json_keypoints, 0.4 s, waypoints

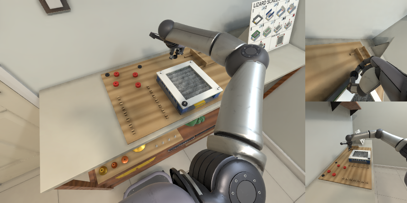R 576 -394 985, 1 0 -100, 29 -96 0, 10, tips 14 23 91, 15 54 91, 5 37 55, -8 35 48. Base. Head -27 56. Camera 115 -34 1415, 51 -25 -83, -45 -89 0
{"arm": {"points": [575.2, -394.3, 1104.9, 571.5, -379.7, 985.0, 580.1, -408.4, 984.9], "thumb": [14.0, 22.9, 90.8], "index": [14.7, 53.6, 91.1], "middle": [5.2, 37.4, 54.6], "ring": [-8.4, 34.8, 48.3]}, "base": [0.0, 0.0, 0.000], "head": [-0.464, 0.970]}

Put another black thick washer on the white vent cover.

{"arm": {"points": [537.7, -470.1, 1095.3, 536.6, -460.7, 975.2, 538.8, -480.6, 975.3], "thumb": [14.9, 26.9, 88.8], "index": [14.9, 50.2, 89.9], "ring": [-8.4, 35.8, 48.3]}, "base": [0.0, 0.1, 0.000]}
